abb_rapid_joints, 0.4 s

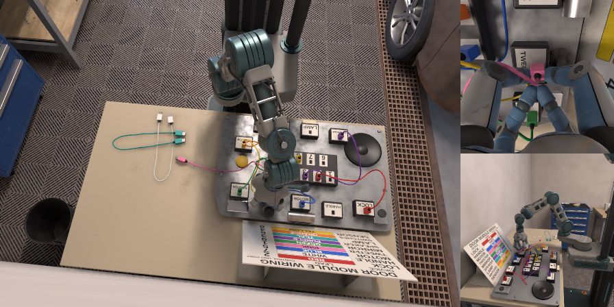R joints 20 -47 22 105 5 54 68, 560 98 72, 0 -5 -100, 71 -70 4, 11, tips 0 -21 157, 23 0 157, 0 9 152, -9 0 151. Torso joints 593. Base. Camera 830 6 1074, -38 -3 -93, -11 99 1
MoveAbsJ [19.8,-46.7,21.8,104.9,4.6,54.5,67.8], vmax, fine, tool0;
g_MoveTo 11.1;
Set_thumb [0.0,-21.1,156.5];
Set_index [22.7,0.0,157.0];
Set_middle [0.0,9.0,151.6];
Set_ring [-9.2,0.0,151.3];
Set_torso [593.3];
Set_base [0.0,0.0,0.0];

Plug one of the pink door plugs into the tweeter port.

MoveAbsJ [19.7,-46.7,21.7,104.8,4.7,54.6,67.7], vmax, fine, tool0;
g_MoveTo 28.4;
Set_thumb [0.0,-26.7,156.6];
Set_index [25.6,0.0,156.1];
Set_middle [0.0,26.1,156.6];
Set_ring [-26.3,0.0,156.3];
